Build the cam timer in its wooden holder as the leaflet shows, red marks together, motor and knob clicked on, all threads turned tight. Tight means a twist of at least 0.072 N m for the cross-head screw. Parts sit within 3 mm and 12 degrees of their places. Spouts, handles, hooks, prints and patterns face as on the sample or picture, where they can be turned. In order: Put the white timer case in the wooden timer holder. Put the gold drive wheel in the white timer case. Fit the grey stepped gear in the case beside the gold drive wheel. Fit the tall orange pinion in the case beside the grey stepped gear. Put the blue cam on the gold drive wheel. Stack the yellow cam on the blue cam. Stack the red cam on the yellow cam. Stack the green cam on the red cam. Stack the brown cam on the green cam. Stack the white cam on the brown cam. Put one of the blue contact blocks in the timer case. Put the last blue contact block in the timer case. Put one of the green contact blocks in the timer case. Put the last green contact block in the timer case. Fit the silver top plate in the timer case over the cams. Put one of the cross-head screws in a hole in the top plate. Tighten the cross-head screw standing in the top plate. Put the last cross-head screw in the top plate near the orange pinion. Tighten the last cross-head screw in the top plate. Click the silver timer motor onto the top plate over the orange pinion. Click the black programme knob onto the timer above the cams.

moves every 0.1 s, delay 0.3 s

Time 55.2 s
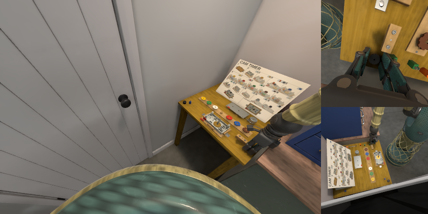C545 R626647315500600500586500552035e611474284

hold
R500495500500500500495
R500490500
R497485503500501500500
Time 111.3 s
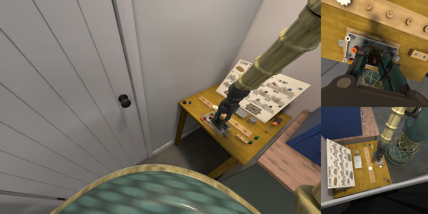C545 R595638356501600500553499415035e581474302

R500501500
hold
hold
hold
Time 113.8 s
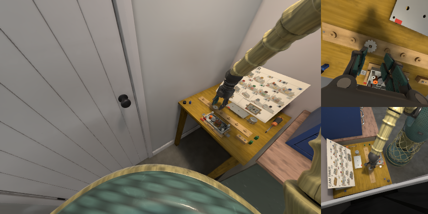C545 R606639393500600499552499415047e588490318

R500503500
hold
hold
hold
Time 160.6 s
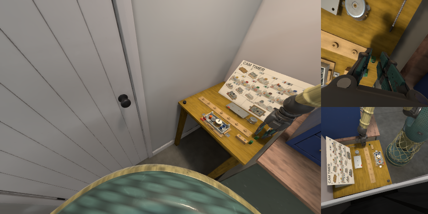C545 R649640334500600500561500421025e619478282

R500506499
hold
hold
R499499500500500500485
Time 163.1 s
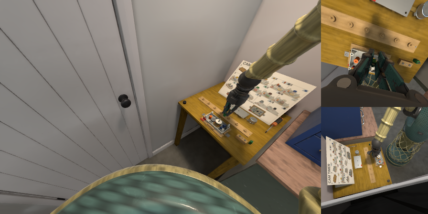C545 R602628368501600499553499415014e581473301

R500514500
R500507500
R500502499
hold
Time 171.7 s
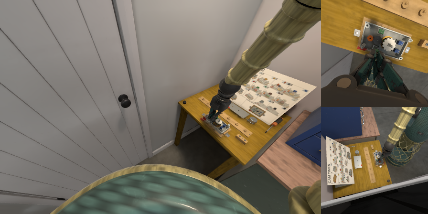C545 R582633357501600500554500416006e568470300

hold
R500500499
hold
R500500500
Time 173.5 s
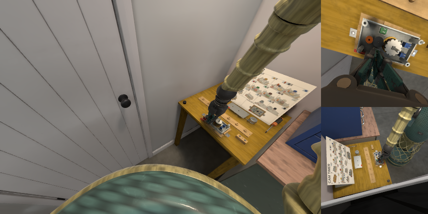C545 R582640357501600500554500416006e569474306

R499494500
R501487500e502493490
R506477502500504500500e502488483
R512471505500509500500
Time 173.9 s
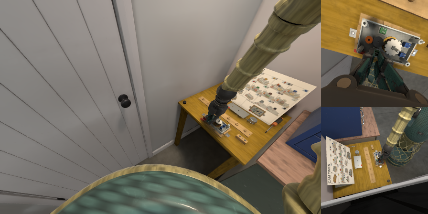C545 R581640357501600500553500415010e569474305

R524478512500518500500
R535489519500526500500
R541500522500530500500
R543504521500532500500
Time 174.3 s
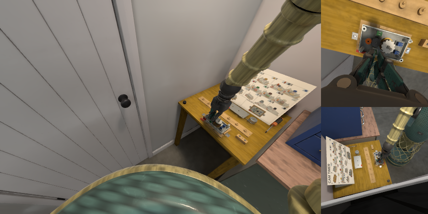C545 R585630359501600501544500410010e569469299

R542507520500532500500
R542508520500531499540
R542511521500531499540
R541512521500531499540
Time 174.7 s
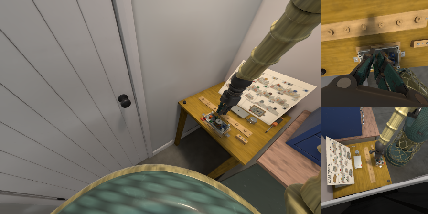C545 R606630369500600500494500400010e571475307

R541512520501531499540
R541513520501531499540
R540513519500529500533
R536514519500527500500
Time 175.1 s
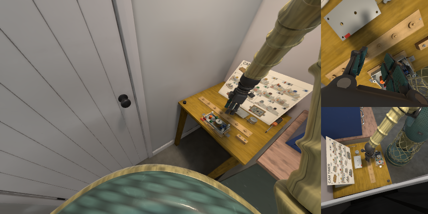C545 R624635378500600500450500414067e573486318

R532515517501525499500
R528515514501521499500
R518513508500513499500
R508512503500506499500
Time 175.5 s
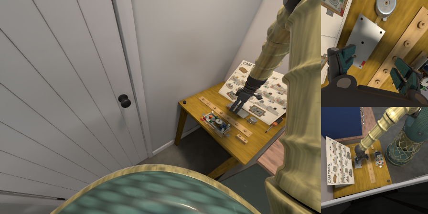C545 R638640385500600499422499438100e577499328

R502507500
hold
hold
hold
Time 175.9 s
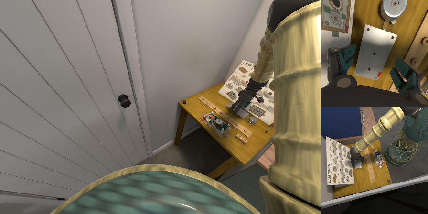C545 R645646388500600499412500453100e579505332

hold
hold
R499499500
R498499501
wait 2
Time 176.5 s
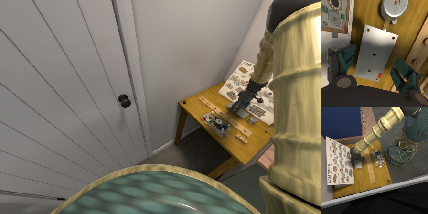C545 R645646388501600500412500452100e579505332

hold
R500502500
R499504500
R499506500
R499505500
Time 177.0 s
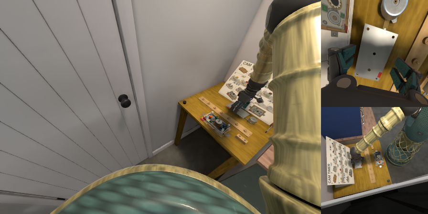C545 R644646388501600500412500452100e579505332

R499503500
hold
R499500499500500500472
hold
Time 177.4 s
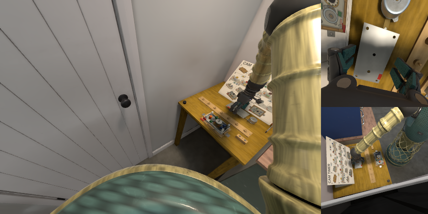C545 R644648389501600500412500452100e579506333

hold
hold
R500499500
R500494500
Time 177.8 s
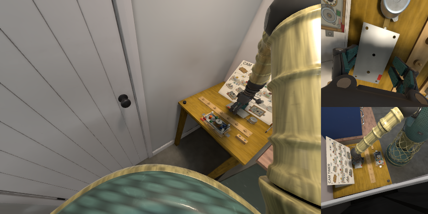C545 R644648388501600500412500452078e579506333

R498488499500500500492
R489481494
R478478487e485475485
R466477479500499500500e478470481
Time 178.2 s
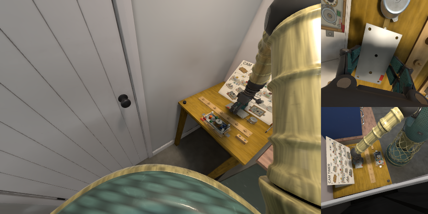C545 R644646388500600500412500452078e578505332

R458478474500498501500
R455480473
R454482473499498500500
R454484473499498500500
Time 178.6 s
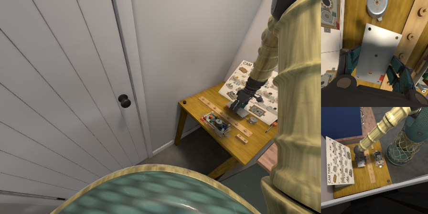C545 R631637380501600501413501451078e569492325

R456486474
R458488474499499501500
R460492476499498501500
R464498479
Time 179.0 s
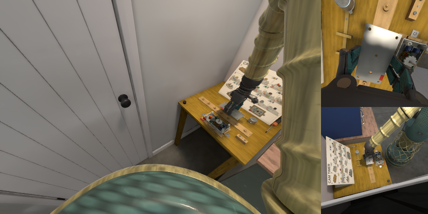C545 R614631370501600500414501449078e554481315

R468504482500499501500
R480509489500499501500
R492511495
hold
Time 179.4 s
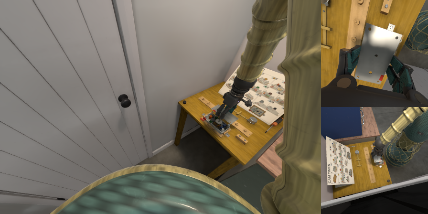C545 R597629360501600500415501448078e545476308

R500502500
R499499500
hold
hold
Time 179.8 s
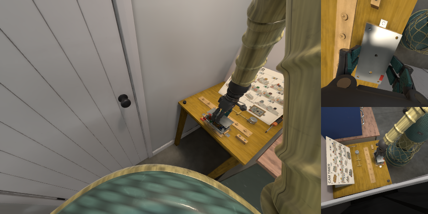C545 R594632358500600500415500447078e545476309

R501500500
hold
hold
hold
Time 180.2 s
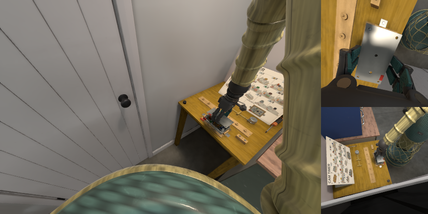C545 R594632358500600500415500447078e545476309

R499503501500500499500
R499507502
R499511502
R500512501
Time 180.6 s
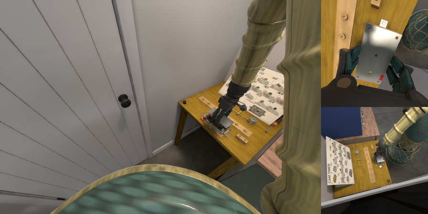C545 R594633359500600500415500447078e545477310

R501510499
R500507499
R500505500
R500505501
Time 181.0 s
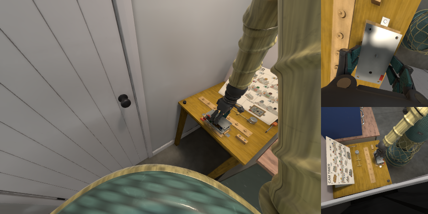C545 R594637359501600500415501447078e547479313

R500503500
hold
hold
hold
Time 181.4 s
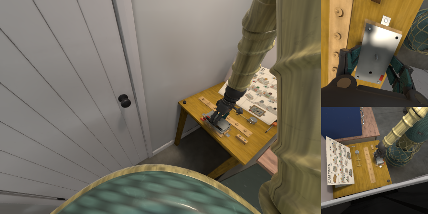C545 R594640359501600500415501447078e548480314

hold
R500500500
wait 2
R501501500500499500510
R501501500500499500508
R500500500500500500500
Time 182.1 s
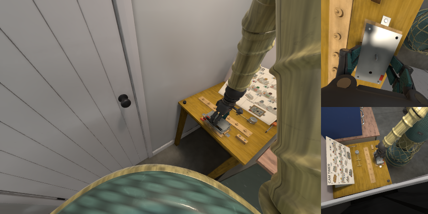C545 R594640359501600500415501447078e548480314

hold
R499497500
R499492500
R500484499500499500500
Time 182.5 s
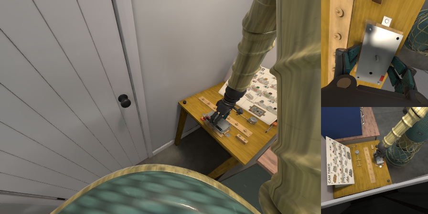C545 R594640359501600500415501447086e548480314

R502474498
R510473490500494500460
R524482477500485500460
R534495468499479500460
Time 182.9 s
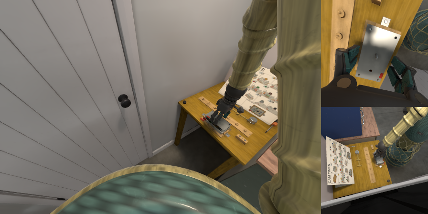C545 R594635359501600500416501446086e545477310

R538505465499477499460
R535510465499477499473
R534511466499477499500
R533512467499478499500
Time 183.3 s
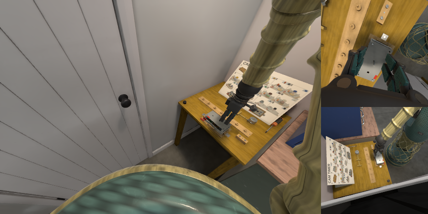C545 R605629349501600500431501428040e560470302

R532513469499480499500
R528514473499483499500
R523515478499486499500
R516514484499490500500
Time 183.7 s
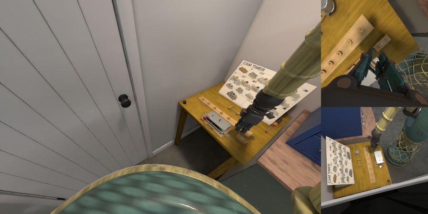C545 R621635332502600500461501408018e581469295

R507513492500495500500
R502508498
R499503500
R499500500
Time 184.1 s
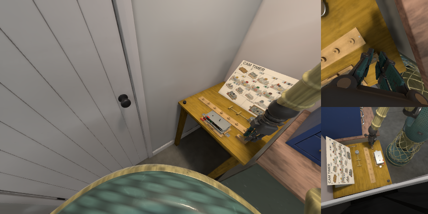C545 R628640325502600499476500403018e594472293

hold
hold
hold
R499503500
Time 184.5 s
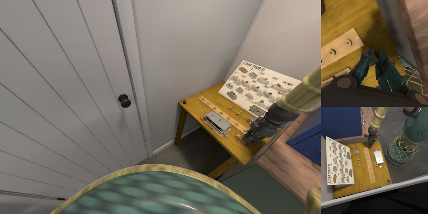C545 R628642325503600500476500403018e594473294

R499506500
R500507500
R501506499
R500504499
hold
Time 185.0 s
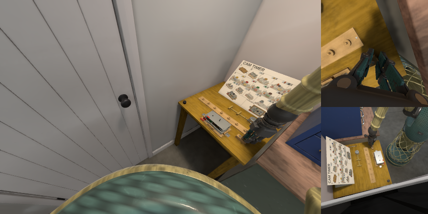C545 R628643325503600500476500403018e596474296

R500503499
R500503499499500499491
R500503499499500499491
R500503499500500500491
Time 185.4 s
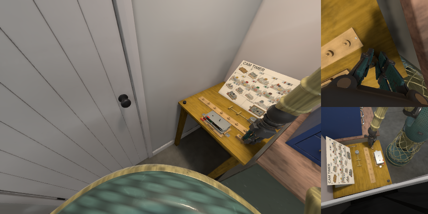C545 R629644325502600500476501403018e597474295

hold
R500502499499500499497
R500502499499500499500
R500501500
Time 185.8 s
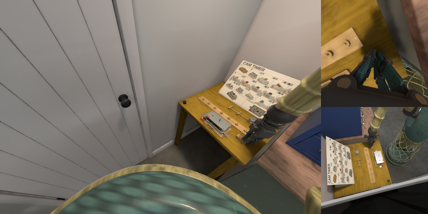C545 R629644325502600500476501403009e597474295

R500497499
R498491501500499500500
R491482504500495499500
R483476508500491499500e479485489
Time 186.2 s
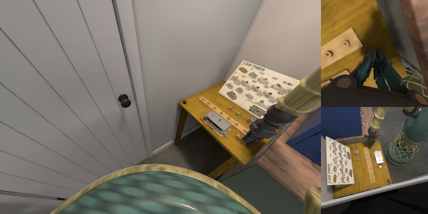C545 R628644325502600500476500403008e596474296

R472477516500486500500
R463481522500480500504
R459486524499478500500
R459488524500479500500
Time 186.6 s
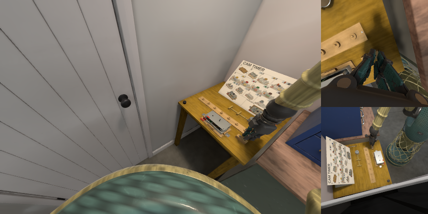C545 R622636329503600500489501401009e588469292

R464492522500481501500
R470498518500484501500
R481504511500490501500
R491508506501495501500
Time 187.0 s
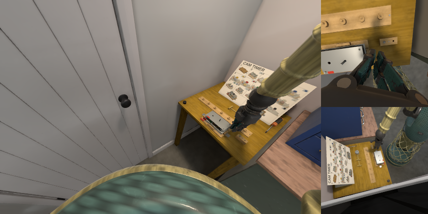C545 R605631339504600500520499402008e576466292

R497506502
hold
hold
hold
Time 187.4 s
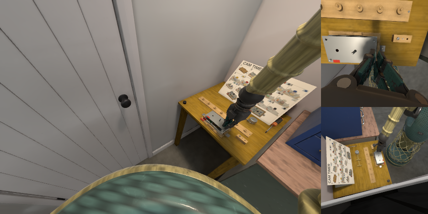C545 R599633342503600501530500405008e576467294

hold
hold
R501500499
hold
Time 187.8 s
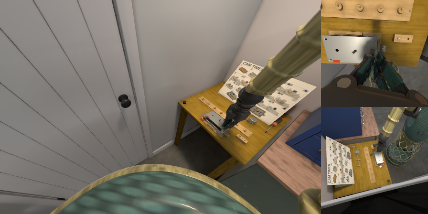C545 R599633342503600501530500405008e576467294

hold
hold
R499502500499500501500
R499504499499501501500
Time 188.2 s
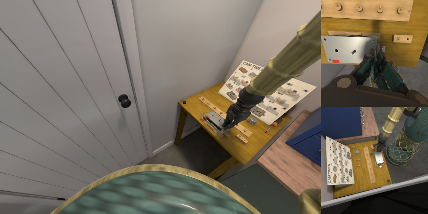C545 R600633342503600501530500404008e576467294

R500506499
R500506500
R500506500
R500507500
R500507500500500500500
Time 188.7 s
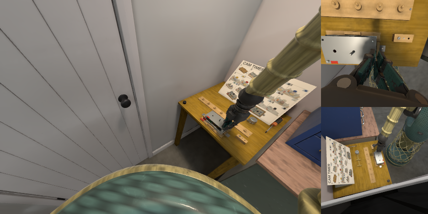C545 R600635342502600500529500404008e578468295

R500507499
hold
hold
R500503499
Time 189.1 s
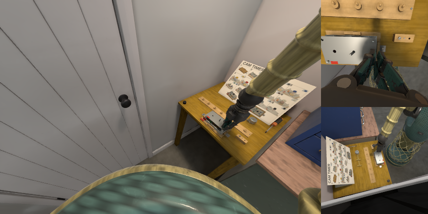C545 R600635342501600500529500404008e579469295

R500499499
R500496499
R499493500
R499494500
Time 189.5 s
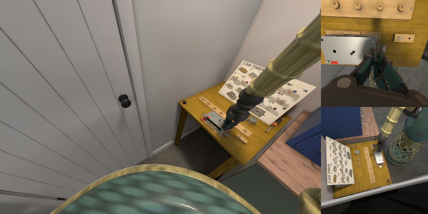C545 R600635342501600500529500404008e578468295

hold
hold
hold
hold
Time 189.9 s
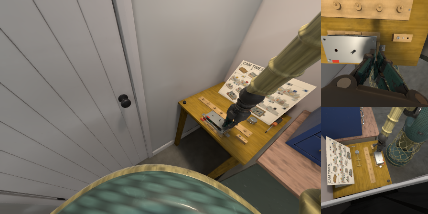C545 R600633342502600500529500404008e577467294

R499502501
R499505501
R499506501
R499506501
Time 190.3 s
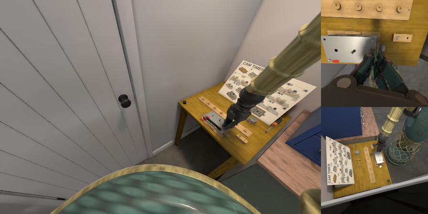C545 R600633342502600500529500404008e577467294

R500506500
R500505500
R500503500
R500502500501500500500
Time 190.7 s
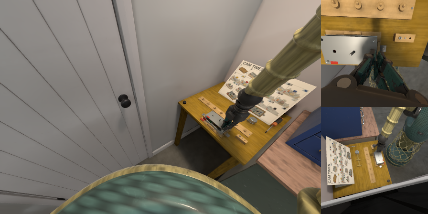C545 R599636342502600500529500404008e578469296

hold
hold
R500502500500500500508
hold
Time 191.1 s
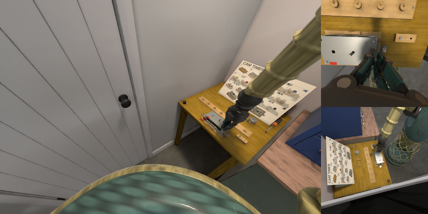C545 R600636342501600501529501404008e579469296

R500502499500502500500
R500502498500513500500
R501502497500525500500
R500502495500537500500
